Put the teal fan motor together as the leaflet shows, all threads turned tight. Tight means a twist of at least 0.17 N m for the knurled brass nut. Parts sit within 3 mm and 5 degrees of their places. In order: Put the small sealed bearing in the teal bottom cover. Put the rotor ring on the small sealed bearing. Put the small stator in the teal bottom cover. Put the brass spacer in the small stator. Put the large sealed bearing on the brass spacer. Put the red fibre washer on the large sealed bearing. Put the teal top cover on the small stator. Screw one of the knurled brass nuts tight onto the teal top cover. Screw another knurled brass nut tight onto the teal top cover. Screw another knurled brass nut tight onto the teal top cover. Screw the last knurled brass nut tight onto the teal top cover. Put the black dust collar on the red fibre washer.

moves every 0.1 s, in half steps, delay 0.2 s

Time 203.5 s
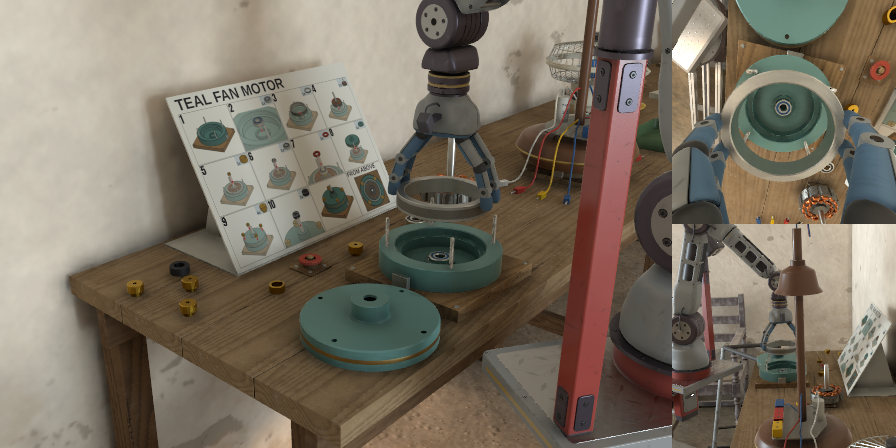C522 R538599513500600500412500548126t519426646i518571647m482571647r482427646e588477459

R500498500
R500504500
R501514501
R501528501
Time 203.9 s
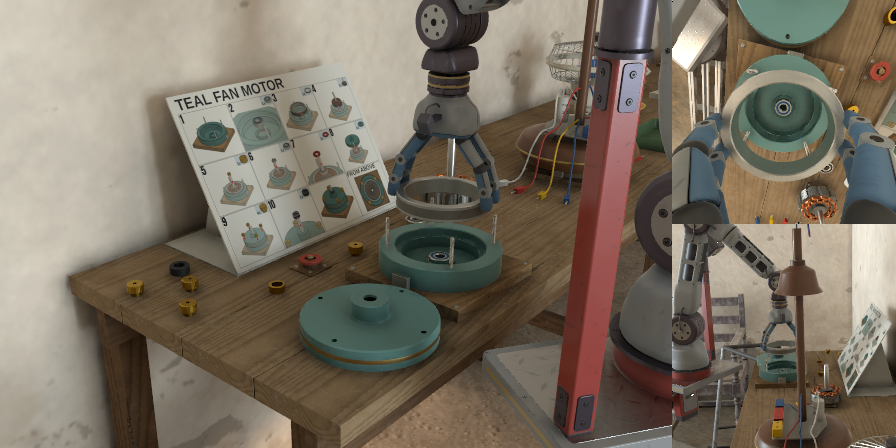C522 R538599513500600500412500547126t519427646i518571647m482571647r482427646e588477459

R501542501
R499550501i501455505m501451504r501549505
R500548500
R500540500i501456505m501451504r501549505
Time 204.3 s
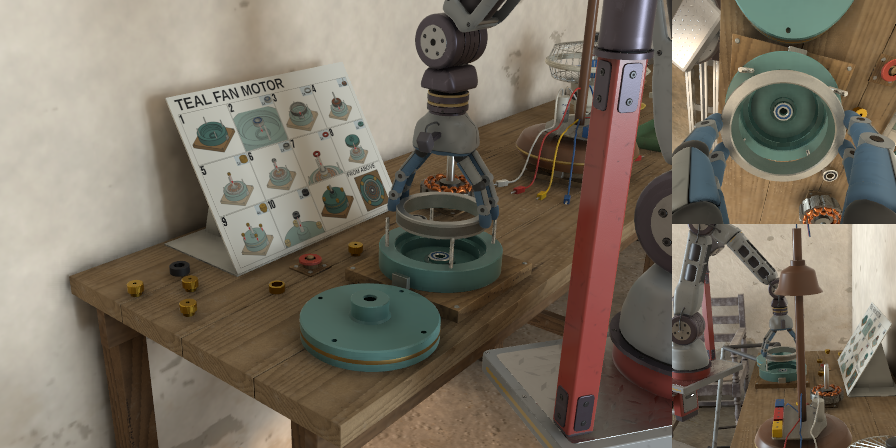C522 R539607514500600500412500547126t519427646i518572647m482571647r482427646e585478463

R500530500t498528505i501456505m501451504r501549505
R500522500i501456505m501451504r501549505
R501514499i501456505m501451504r501549505
R500506500i501456505m501451504r501549505
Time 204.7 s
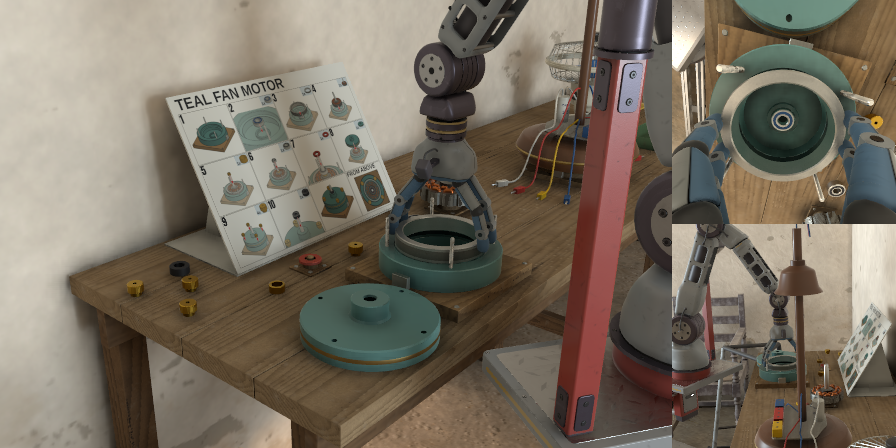C522 R539617514500600500412500547126t519427646i518572647m482571647r482427646e578481470

Ri501456505m501451504r501549505
Ri501456505m501451504r501548505
Ri501456505m501451504r501548505
R500500500t499521505i501467506m501463505r501537506
Rt500507502i500489503m500488503r500512503
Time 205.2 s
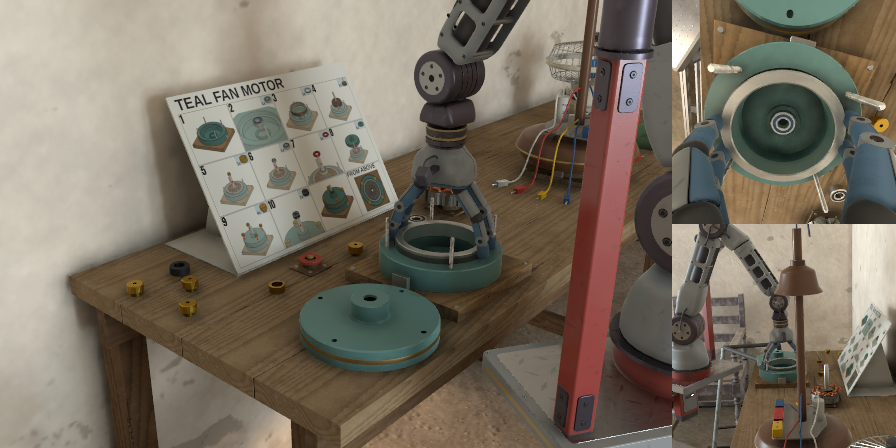C522 R539618514500600500412500547126t518427646i518572647m482571647r482427646e578481470

R500500500t500499500i500501500m500501500r500500501
Rr500499500
hold
Rt500500501i500500501m500500501r500501500
Rt500498500i500502499m500502500r500498499
Rt500494497i500506497m500506497r500494497
R500500500t500492495i500510494m500508495r500491495
R500486500t500494496i500507496m500506496r500495497
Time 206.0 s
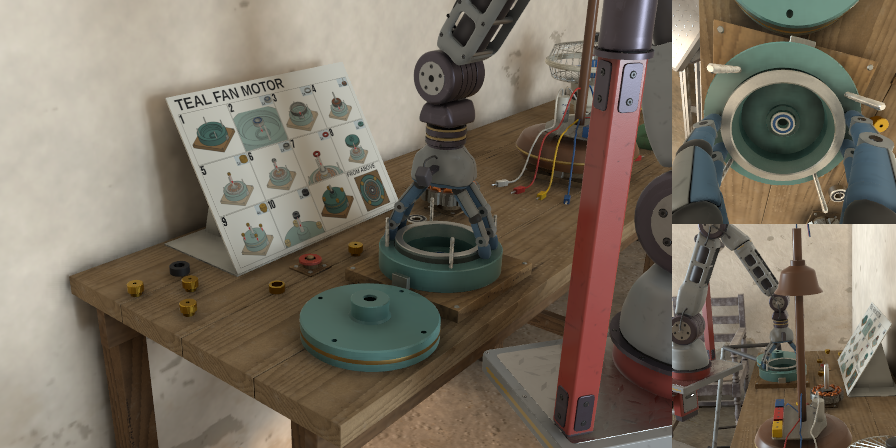C522 R538618514500600500412500547126t519423646i518575646m482575646r482423645e578481470

R500472500t500499499i500502498
R501464499r500501500
R500468500
R500480500
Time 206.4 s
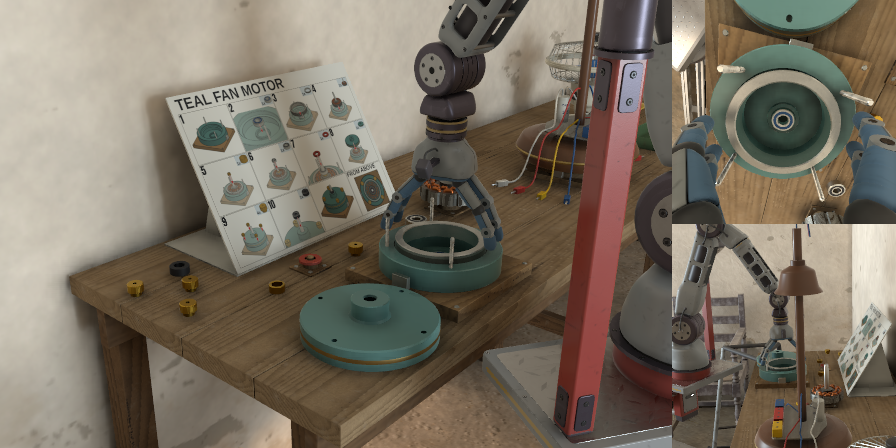C522 R538615514500600500412500547126t519417642i518582642m482582642r482417642e579480469

hold
hold
hold
R500480500t500504503i500499502m500497502r500502502
R500454506500498500500t500507505i500495504m500494504r500506504
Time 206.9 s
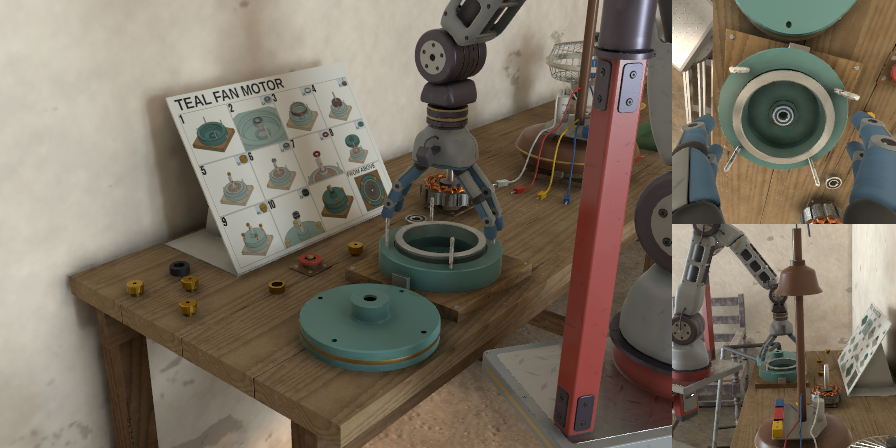C522 R539611514500600500412500547126t519418642i518582642m482582642r482418642e582479466

R505420524500494500500t500510504i500491505m500491505r500509505
R511400546500490500500t500511502i500489503m500489503r500511503
R518404577500486500500t500509500i500488501m500488501r500512501
R521426605500484500500t500504500i500489500m500489500r500511500
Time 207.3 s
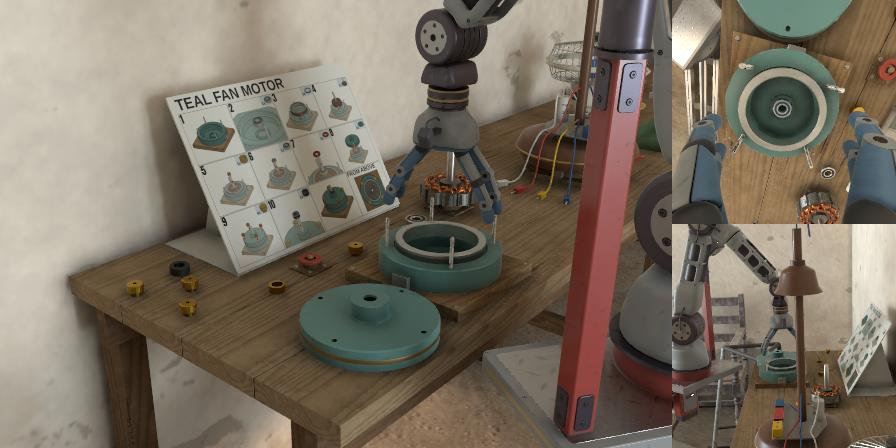C522 R539602516500600500411500545126t519424646i518578645m482577645r482423645e586478462

R526456627499482499500i500490500m500490500r500510500
R529478635501482499500t500502500i500490500m500491500r500510500
R530500638501480499500t500506500i500489500m500490500r500510500
R531508636501480499500t500509500i500489500m500489500r500511500
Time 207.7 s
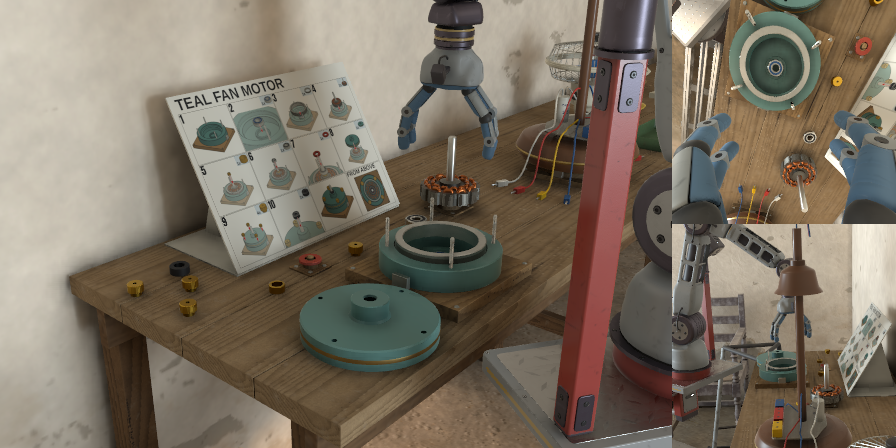C522 R543585536499600500406500535114t519433647i518563646m482562647r482438647e588478466

R530516638501482499500t500510500i500489500m500489500r500511500
R529516635503484500500t500510500i500489500m500488500r500511500
R529522632503486500500t500509500i500488500m500488500r500511500
R529522624501488499500t500509500i500488500m500488500r500512500
